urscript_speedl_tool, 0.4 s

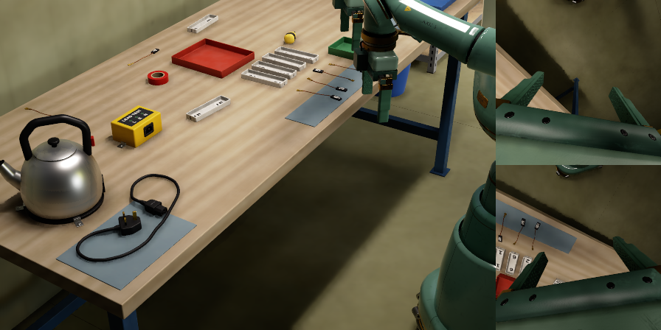R 233 741 1734, 0 100 0, 12 0 -99, 110. L 236 716 1343, 0 100 0, 12 0 -99, 110. Base. Camera 1006, -1 54 84, 100 2 0

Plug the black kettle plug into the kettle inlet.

speedl(in_tool([0.000, 0.000, 0.000, 0.00, 0.00, 0.00]), a=5) # right
rq_move(0) # right
speedl(in_tool([0.000, 0.000, 0.000, 0.00, 0.00, 0.00]), a=5) # left
rq_move(0) # left
set_base([0.086, 0.095, -0.222])
